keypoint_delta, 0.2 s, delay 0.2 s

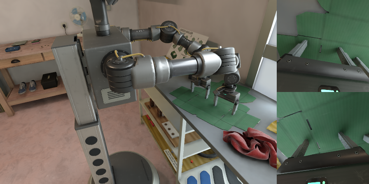R 445 639 794, 0 100 0, -59 0 81, 100. L 354 639 964, 0 100 0, 59 0 -81, 101. Base. Camera 654, -4 53 85, 100 7 0

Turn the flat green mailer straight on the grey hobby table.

R481503517488500492513500508 L503503527489500487510500511 B500500500
